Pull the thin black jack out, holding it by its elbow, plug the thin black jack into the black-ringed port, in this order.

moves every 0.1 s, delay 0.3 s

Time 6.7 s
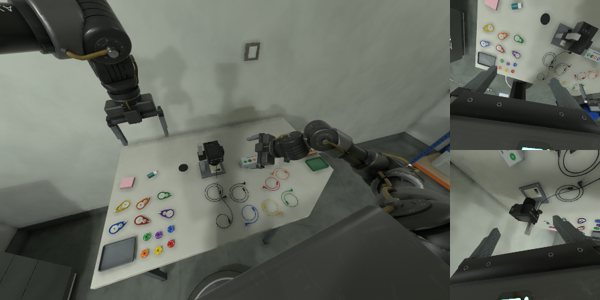C546 R523627372444568548499557418110e619597322 L441580346500600500592500539110e413504291

R469531497526470462500e451510525
R470525497526469461500e452507524
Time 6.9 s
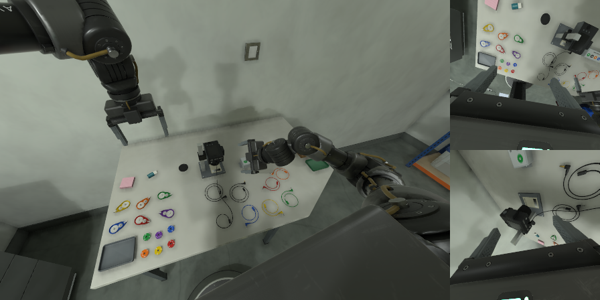C546 R519634371450571550519565426110e615599324 L441580346500600500592500539110e413504291

R472517497526470462500e453503522
R475510499525472464500e456499519
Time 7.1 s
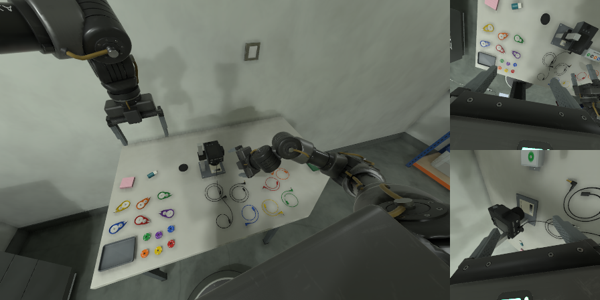C546 R512641371458574553549568445110e606602329 L441580346500600500592500539110e413504291

R478505500524474466500e460497517
R480501501522477470500e464496514
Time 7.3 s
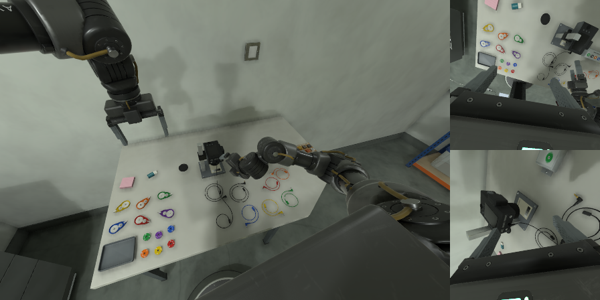C546 R505647370468573560580555476110e592604335 L441580346500600500592500539110e413504291

R484497501519481475500e470496511
R487496501515485479500e476497509
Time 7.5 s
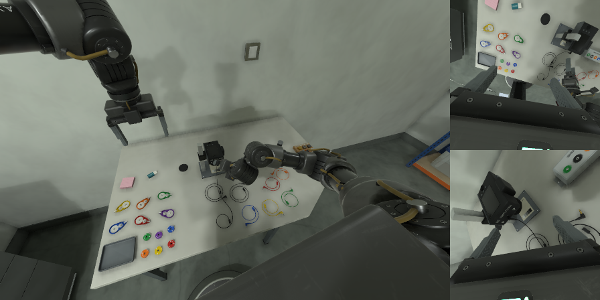C546 R502648370472570565591541495110e588603337 L441580346500600500592500539110e413504291

R490496501511489485500e483496505
R494498501507494491500
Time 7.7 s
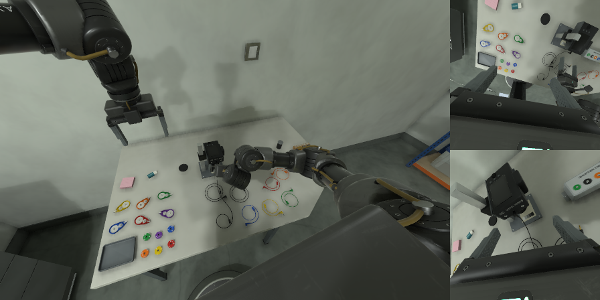C546 R498648370475566571597522514110e580602340 L441580346500600500592500539110e413504291

R498499500503497496500
hold
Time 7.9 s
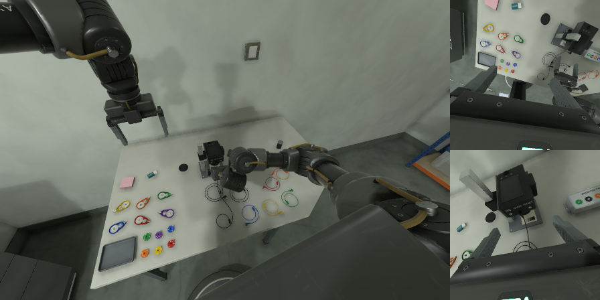C546 R496647371476562575597506525110e575602342 L441580346500600500592500539110e414504291

hold
R500500500
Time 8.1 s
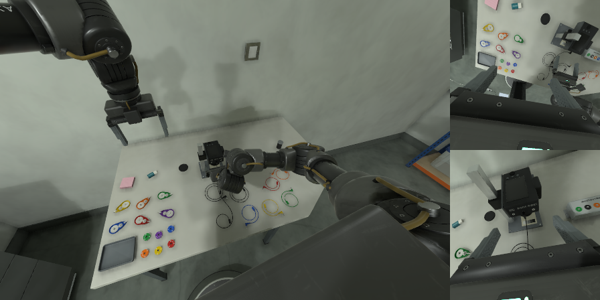C546 R494646371477560577596500529110e573601343 L441580346500600500592500539110e413504291

hold
R498500500502500501460
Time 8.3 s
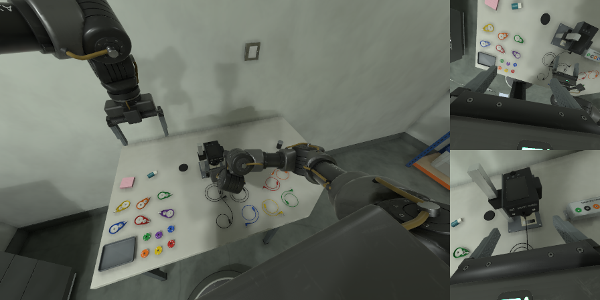C546 R494646371477560577596500529110e573601343 L441580346500600500592500539110e413504291

R497501503505500502460
R497501507508501503460
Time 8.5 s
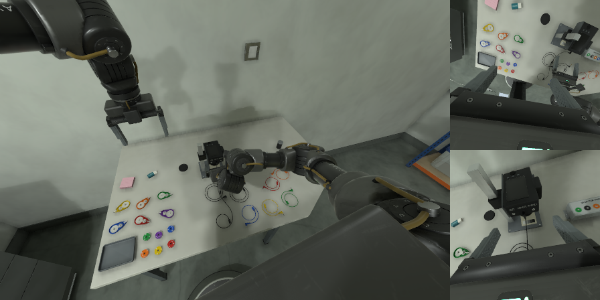C546 R494646371477560577596500529110e573601343 L441580346500600500592500539110e413504291

R497503511509501503460
R497505513509500502460
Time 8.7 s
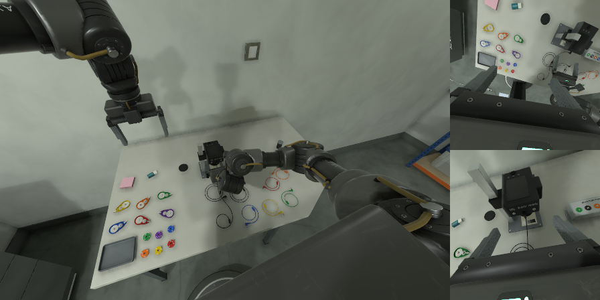C546 R494647371476557578596500529106e570594347 L441580346500600500592500539110e413504291

R497505514506500501460
R499506512502500500460
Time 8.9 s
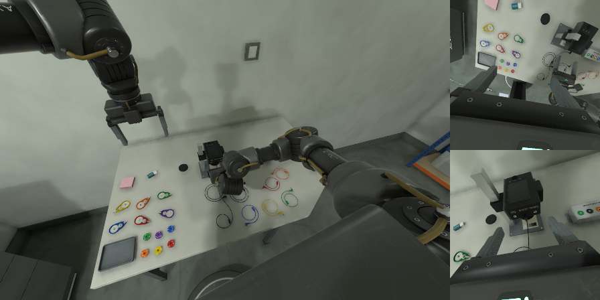C546 R493647372475553581596501529085e567589350 L441580346500600500592500539110e413504291

R499507510499500499473
R499505509
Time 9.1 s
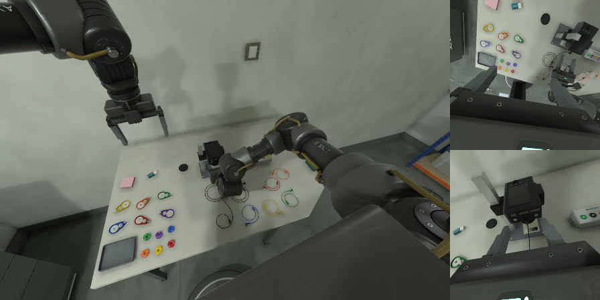C546 R493647375474547585596501529056e558579354 L441580346500600500592500539110e414504291

R499503506
R499502503500500500500
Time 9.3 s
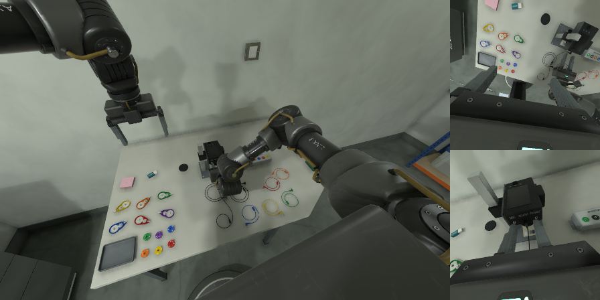C546 R492649378474546585596501529027e553574355 L441580346500600500592500539110e414504291

hold
hold
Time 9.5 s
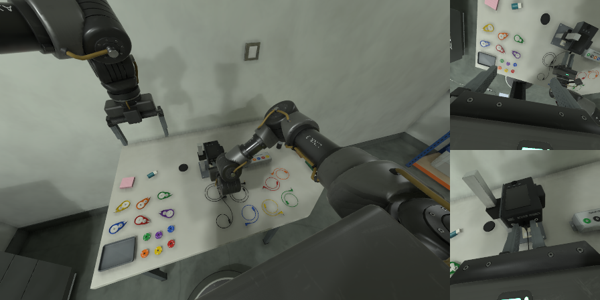C546 R492650379474547585596500529022e549570356 L441580346500600500592500539110e413504291

R500499499500500500478
hold
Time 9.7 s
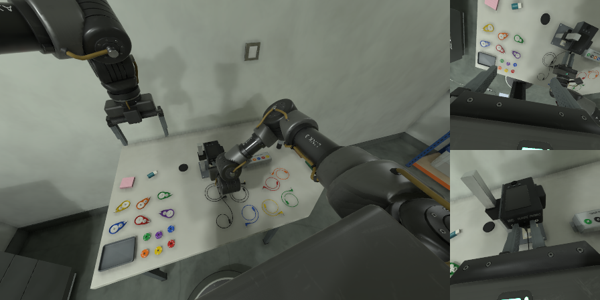C546 R492650380474547585596500529022e548569356 L441580346500600500592500539110e414504291

R500500500
hold
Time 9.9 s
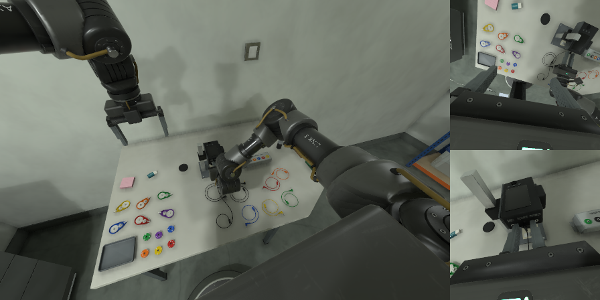C546 R492650380474547585596500529022e547569356 L441580346500600500592500539110e413504291

hold
hold
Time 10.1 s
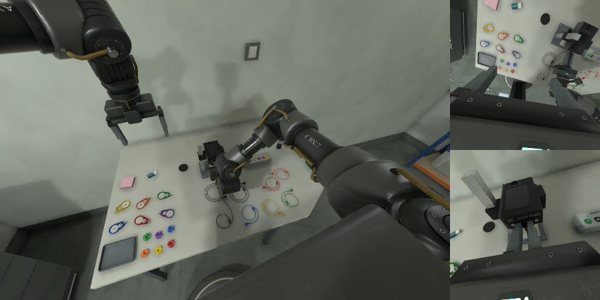C546 R492650380474547585596500529007e548569356 L441580346500600500592500539110e413504291

R501500498
R502500495
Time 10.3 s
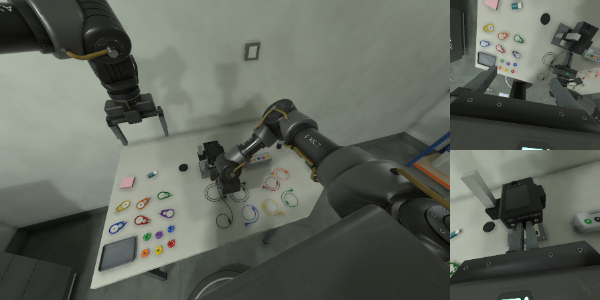C546 R492650380474547585596500529006e547569356 L441580346500600500592500539110e413504291

R502500492
R503500489
R503500487
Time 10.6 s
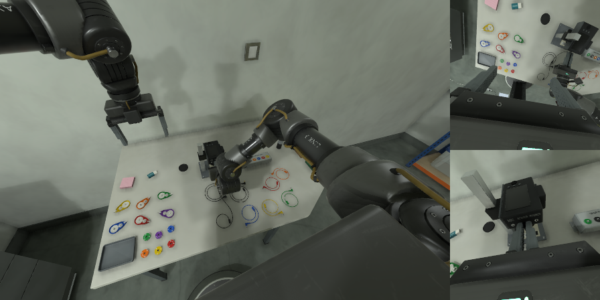C546 R492650379474546585596500529006e548570355 L441580346500600500592500539110e413504291

R503500488
R502500494
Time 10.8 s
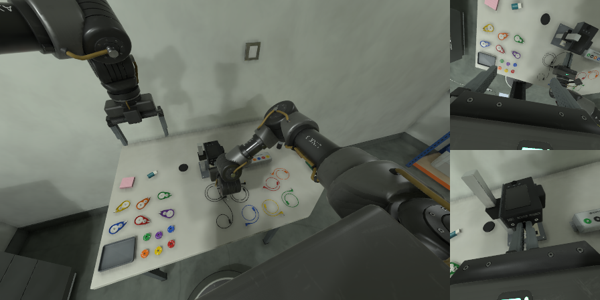C546 R492650379474546585596500529006e549571355 L441580346500600500592500539110e414504290

hold
hold
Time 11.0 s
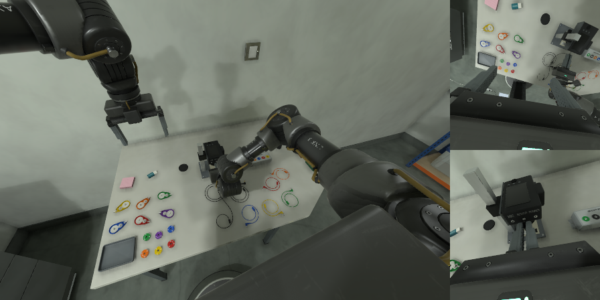C546 R493650376474547585596500529006e553576355 L441580346500600500592500539110e413504291

hold
hold
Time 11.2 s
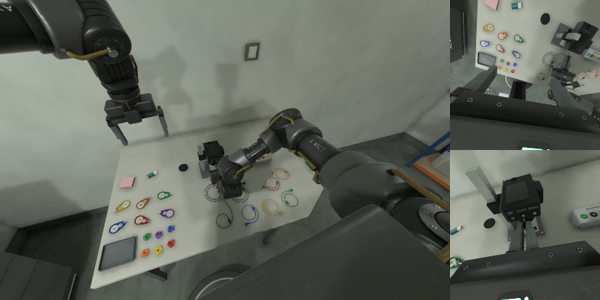C546 R493650375474547585596500529006e554577355 L441580346500600500592500539110e413504291

hold
R501500498496502503500
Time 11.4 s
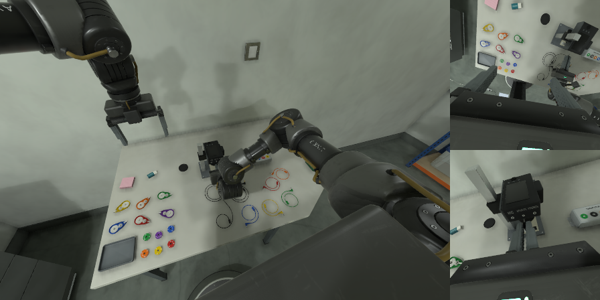C546 R493650375474547585596500529006e554577354 L441580346500600500592500539110e413504291

R502499497492503506500
R505498496488504509500e512487504
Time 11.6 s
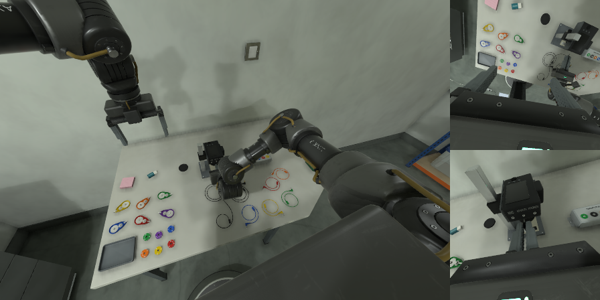C546 R493650375474547585596500529006e554577355 L441580346500600500592500539110e413504291

R507496496486505510500e514481506
R511497498484507511500e522482504
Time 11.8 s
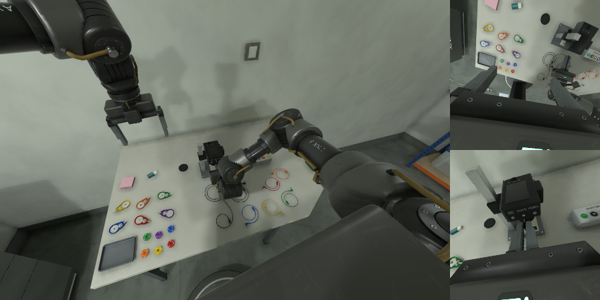C546 R493650375474548584596502528006e555577355 L441580346500600500592500539110e413504291

R513498500483508511500e529485503
R515498503483509510500e531488501
